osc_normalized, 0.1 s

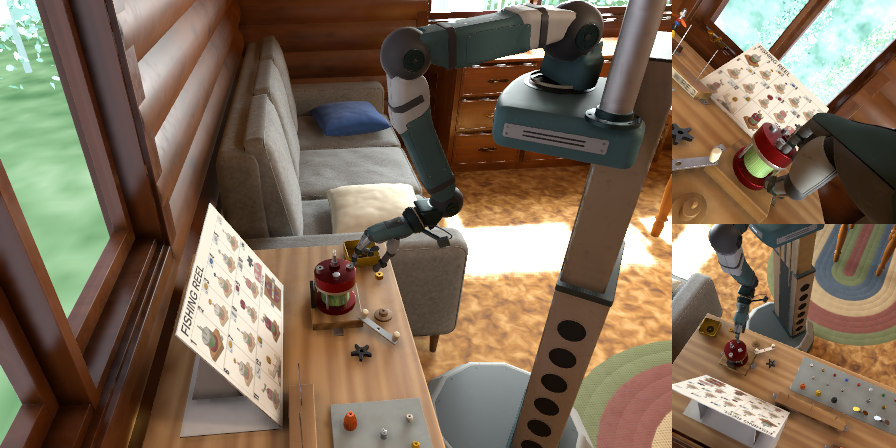R 356 290 122, 30 30 -91, 68 60 42, 25, tips 15 21 124, 13 80 126, 7 43 74. Base. Camera -72 1126 839, 44 -72 -54, -86 -51 -1

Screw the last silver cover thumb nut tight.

[-0.002, 0.001, 0.003, 0.000, 0.000, 0.000, 0.79, 0.000, 0.000, 0.000, 0.001, -0.007, -0.003, 0.000, 0.000, 0.000, 0.000, 0.000, 0.000]
